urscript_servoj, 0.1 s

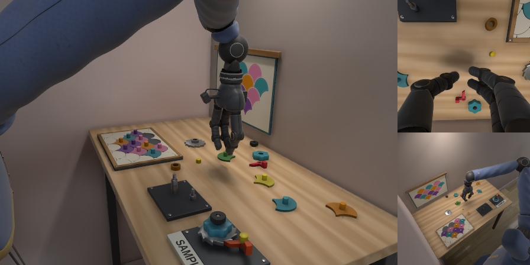R joints 132 37 -122 109 -73 30 77, 718 -213 85, -1 2 -100, 16 99 2, 19, tips 0 -21 177, 15 20 178, -15 20 178. Torso joints 413. Base. Camera 224 -878 395, 49 81 -32, 86 -51 2
servoj([2.3014, 0.6374, -2.1339, 1.9080, -1.2792, 0.5188, 1.3434])
rq_move(224)
set_thumb([0.000, -0.021, 0.177])
set_index([0.015, 0.020, 0.178])
set_middle([-0.015, 0.020, 0.178])
set_torso([0.413])
set_base([0.000, 0.000, 0.0000])

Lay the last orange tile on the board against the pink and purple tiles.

servoj([2.3211, 0.6746, -2.2002, 1.8455, -1.2962, 0.5155, 1.1498])
set_thumb([0.000, -0.022, 0.177])
set_index([0.015, 0.019, 0.178])
set_torso([0.412])
set_base([0.000, 0.000, -0.0002])
